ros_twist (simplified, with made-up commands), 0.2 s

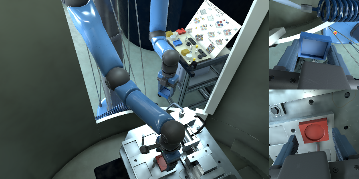R 664 -204 438, -1 0 -100, 98 -21 -1, 74. L 377 54 387, 5 -2 -100, -96 -29 -4, 61. Base. Camera 853 -477 1252, -52 36 -78, 57 82 0

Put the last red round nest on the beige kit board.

right_twist: {linear: {x: 0.004, y: -0.004, z: -0.069}, angular: {x: 0.00, y: 0.00, z: 0.00}}
right_gripper: {position: 0.074}
left_twist: {linear: {x: 0.000, y: 0.000, z: 0.000}, angular: {x: 0.00, y: 0.00, z: 0.00}}
left_gripper: {position: 0.049}
cmd_vel: {linear: {x: 0.000, y: 0.000}, angular: {z: 0.00}}
